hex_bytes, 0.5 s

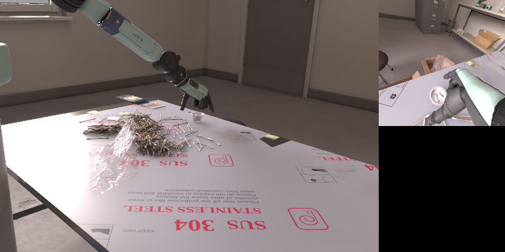R 44 392 1411, 4 94 35, 99 0 -10, 72, tips 16 -12 123, 16 105 124, 7 44 74, -10 40 66, -21 39 59. Camera 893, 1 31 95, 100 -3 0

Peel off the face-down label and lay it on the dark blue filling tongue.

8455A862685A789487A9180596473780B69F732800800800800800800800800800
